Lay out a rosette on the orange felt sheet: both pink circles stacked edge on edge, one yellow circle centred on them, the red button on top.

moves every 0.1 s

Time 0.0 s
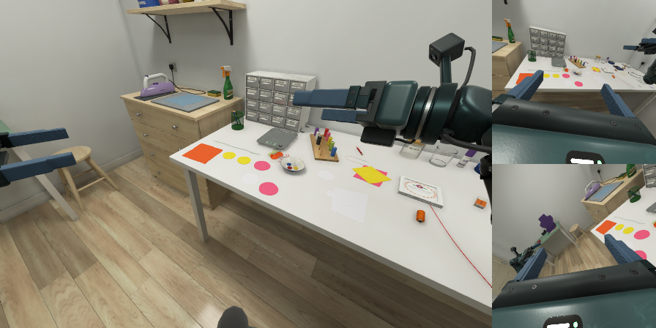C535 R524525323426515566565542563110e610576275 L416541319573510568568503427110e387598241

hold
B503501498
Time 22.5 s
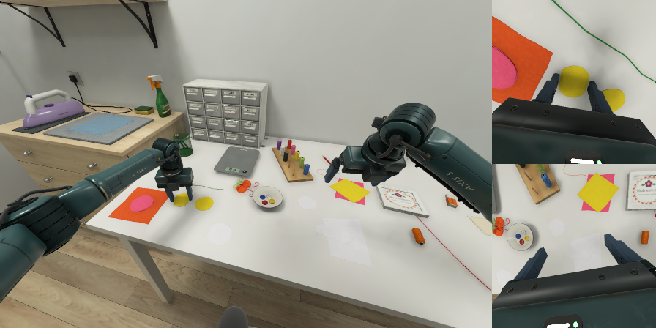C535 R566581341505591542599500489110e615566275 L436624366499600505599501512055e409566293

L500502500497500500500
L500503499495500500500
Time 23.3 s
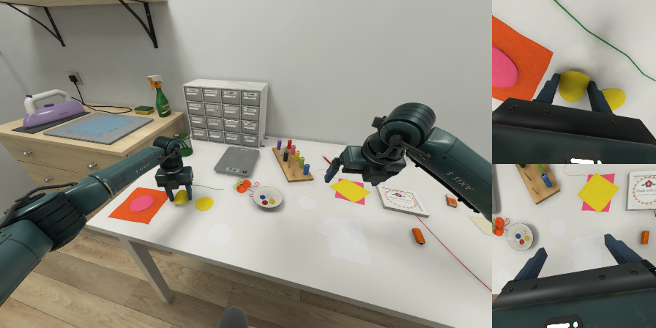C535 R566581341505591542599500489110e615566274 L436623365499600500599501512054e412565294

L485473496500497500500
L476470492500497500500
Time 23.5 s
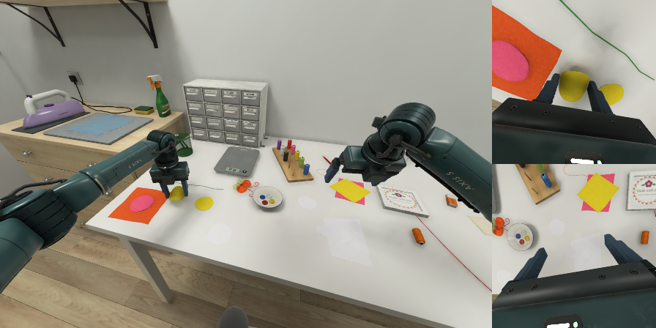C535 R566581341505591542599500489110e614566274 L432617364499600500599501514054e409563294

L462477489500496500500
L455487487500496500500
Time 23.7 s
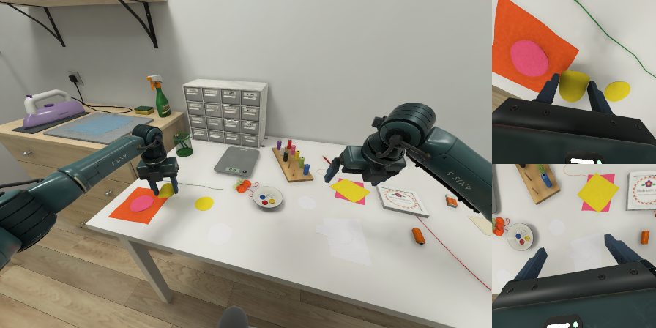C535 R566581341505591542599500489110e615566274 L424613362499600500598501518054e402561291

L456495487500496500500
L464500489
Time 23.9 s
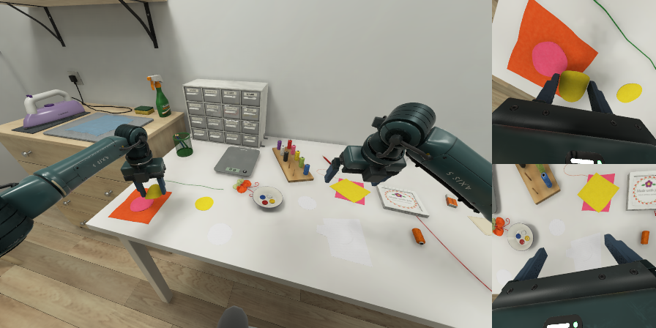C535 R566581341505591542599500489110e615566274 L415612359499600500598501520054e396561287

L480505494
L493508498
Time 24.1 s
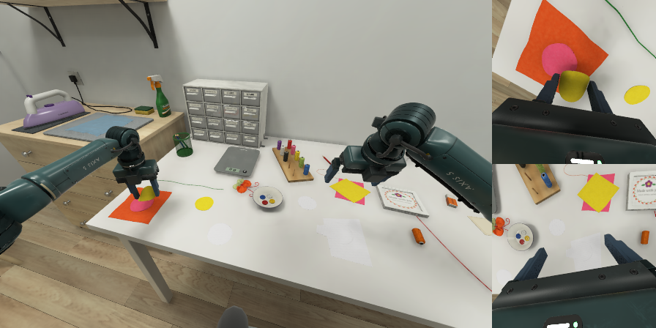C535 R566581341505591542599500489110e615566274 L412613358499600500598501520054e393561285

L500506500
L500502500500499500500
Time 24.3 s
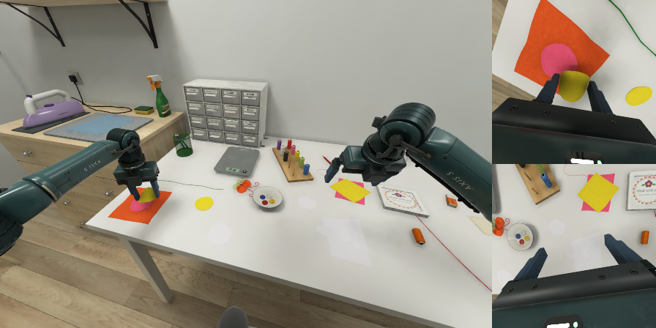C535 R566581341505591542599500489110e615566274 L412614358499600500598501520054e393561285

hold
hold
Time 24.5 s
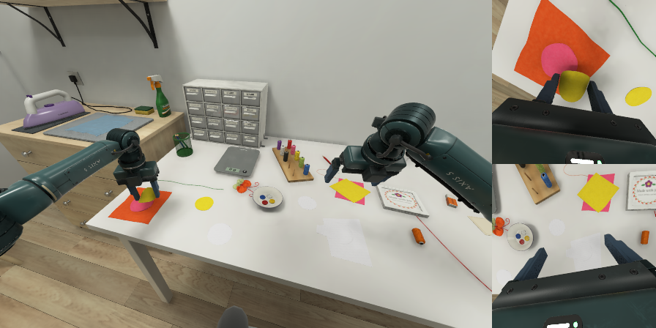C535 R566581341505591542599500489110e615566274 L412614358499600500598501521054e393562285

L490504503
L480508506
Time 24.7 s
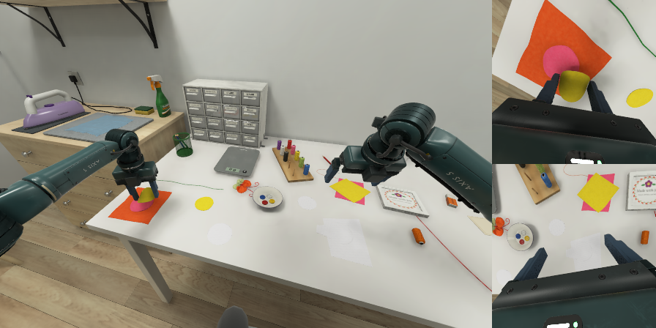C535 R566581341505591542599500489110e614566274 L409615359499600500598501521054e393562285

L476512506
L481514505
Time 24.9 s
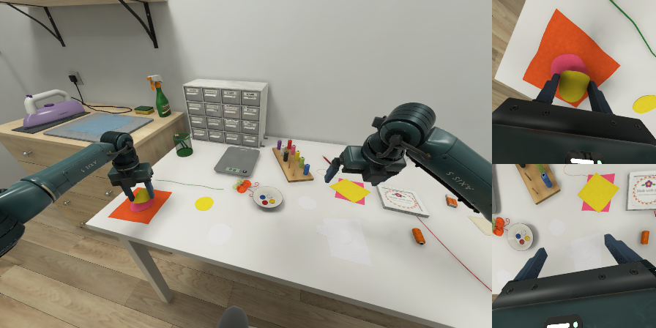C535 R566581341505591542599500489110e615566274 L404618360499600500598501521054e394562285

L488515503
L495513501
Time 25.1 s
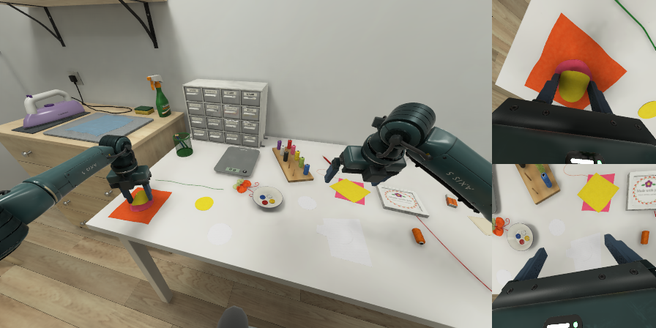C535 R566581341505591542599500489110e615566274 L403620360500600500598501521054e394562286

L499508500
L500503500
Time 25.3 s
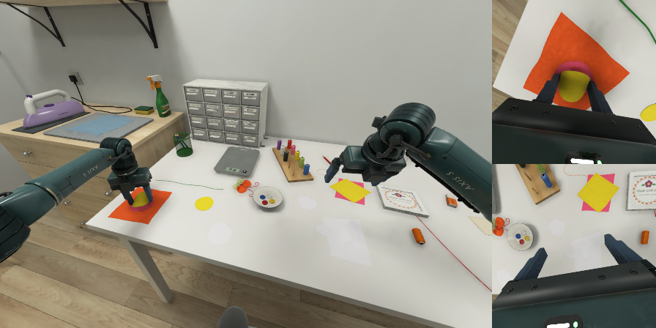C535 R566581341505591542599500489110e615566274 L402622360499600500598501521054e395563286

hold
hold
L500500500500500500521
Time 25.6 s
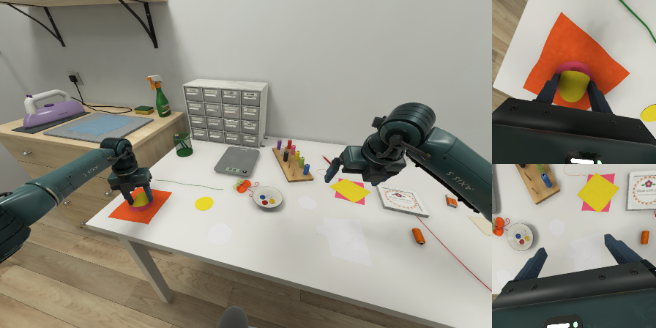C535 R566581341505591542599500489110e615566274 L402622360499600500598501521054e395563286

hold
hold
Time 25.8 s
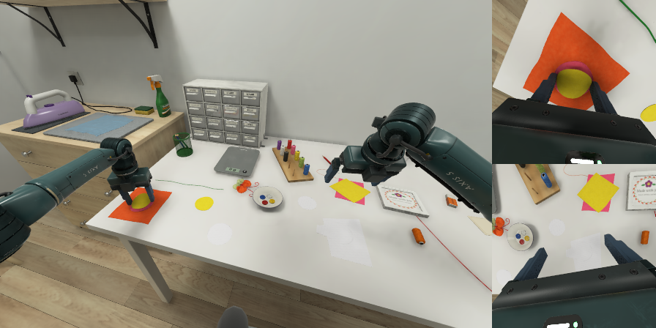C535 R566581341505591542599500489110e615566274 L402622360499600500598501521069e395563286

hold
hold
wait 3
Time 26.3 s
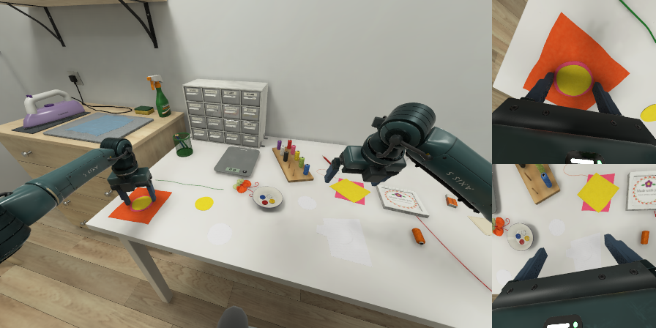C535 R566581341505591542599500489110e615566274 L402622360499600500598501521075e395563286

L501494499501501500500
L504483496502503500500
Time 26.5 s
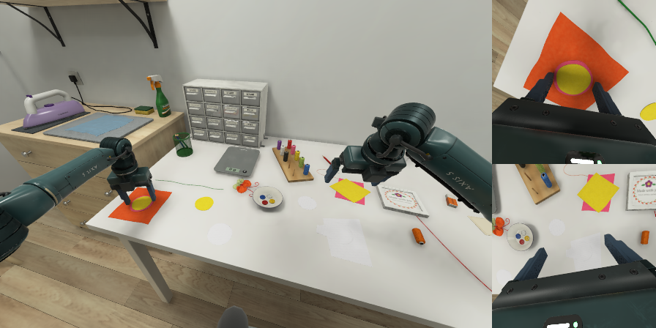C535 R566581341505591542599500489110e615566274 L403621360499600501598501520075e394563285

L514475493504506499500
L528473493505508499500
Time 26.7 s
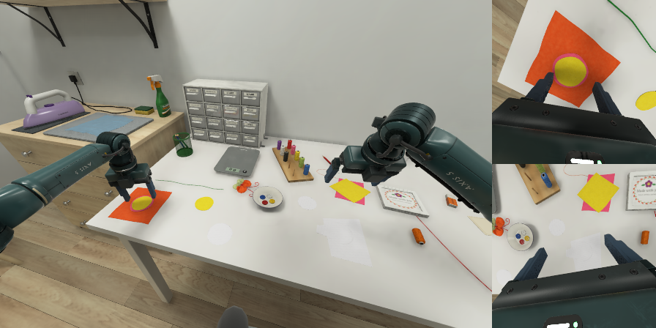C535 R566581341505591542599500489110e615566274 L406615358500600504599499515075e391562283

L540479495505509499500
L550488498506509499500
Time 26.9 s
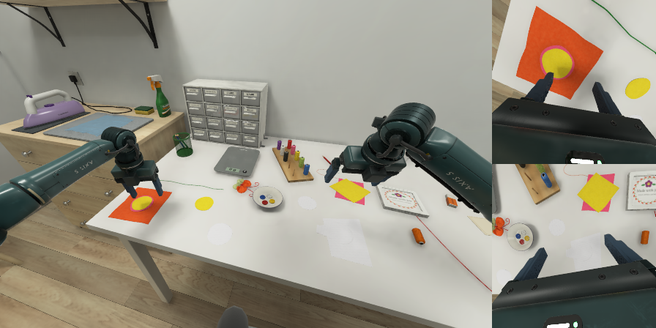C535 R566581341505591542599500489110e615566274 L415611358501600508600499509075e390561282

L555496500506510498500
L557500500506510498500
